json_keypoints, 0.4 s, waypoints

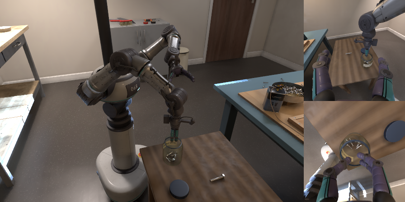R 396 -155 778, -1 0 -100, 37 -93 0, 12, tips 0 -11 96, 8 10 97, -8 14 96. L 352 2 934, 59 -74 -32, -81 -56 -18, 83, tips 0 50 96, 8 -49 97, -8 -49 97. Camera 605 -685 1293, -42 74 -53, 87 49 -2
{"right": {"points": [397.4, -154.7, 897.8, 390.3, -139.6, 777.9, 402.4, -169.6, 777.7], "thumb": [0.0, -11.4, 95.9], "index": [7.6, 10.3, 97.5], "middle": [-7.6, 14.1, 96.4]}, "left": {"points": [281.1, 90.8, 972.1, 310.5, -27.3, 924.6, 393.6, 31.0, 943.3], "thumb": [0.0, 50.0, 96.0], "index": [7.6, -49.4, 96.7], "middle": [-7.6, -49.4, 96.7]}}

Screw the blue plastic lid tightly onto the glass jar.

{"right": {"points": [396.8, -155.2, 911.5, 389.7, -140.4, 791.5, 401.6, -169.8, 791.4], "thumb": [0.0, -11.5, 95.9], "index": [7.6, 11.4, 96.5], "middle": [-7.6, 11.5, 96.5]}, "left": {"points": [280.9, 90.8, 972.2, 310.3, -27.2, 924.7, 393.4, 31.0, 943.4]}}
